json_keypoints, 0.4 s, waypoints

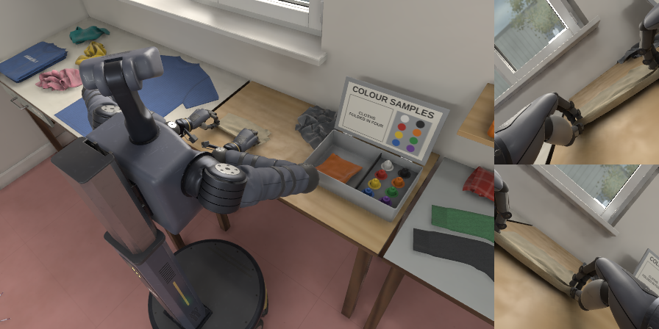R 470 26 21, 55 2 -83, 83 1 55, 0, tips 16 45 122, 23 58 125, 6 57 125, -10 43 56, -22 42 51. L 474 232 20, 55 -8 -83, -83 8 -56, 0, tips 17 -44 122, 23 -58 125, 6 -56 124, -10 -43 56, -22 -42 51. Base. Camera -259 -649 1006, 47 47 -75, 61 -79 -11
{"right": {"points": [403.8, 23.4, 121.3, 461.8, 26.2, 15.9, 478.4, 26.5, 26.9], "thumb": [15.8, 44.6, 122.1], "index": [23.2, 58.1, 125.2], "middle": [6.1, 56.8, 124.8], "ring": [-10.2, 43.0, 56.1], "little": [-22.0, 41.8, 50.9]}, "left": {"points": [407.8, 241.1, 119.6, 465.5, 232.3, 14.3, 482.1, 230.8, 25.4], "thumb": [16.7, -44.1, 122.2], "index": [23.1, -58.2, 124.9], "middle": [6.5, -56.1, 124.1], "ring": [-10.4, -43.2, 55.6], "little": [-22.0, -41.8, 51.0]}, "base": [0.0, 0.0, 0.000]}

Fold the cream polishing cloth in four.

{"right": {"points": [402.5, 22.7, 122.0, 459.7, 25.9, 16.1, 476.5, 26.1, 27.0], "thumb": [17.3, 58.9, 115.9], "index": [21.6, 48.8, 121.9], "middle": [5.7, 48.7, 120.7], "ring": [-10.7, 42.6, 55.8], "little": [-21.6, 41.9, 50.8]}, "left": {"points": [406.9, 241.1, 119.8, 463.2, 232.4, 13.7, 479.9, 230.8, 24.6], "thumb": [17.5, -58.0, 115.9], "index": [21.9, -50.2, 121.8], "middle": [6.1, -48.9, 121.0], "ring": [-10.6, -43.0, 55.5], "little": [-21.4, -41.2, 51.6]}, "base": [0.0, 0.0, -0.001]}
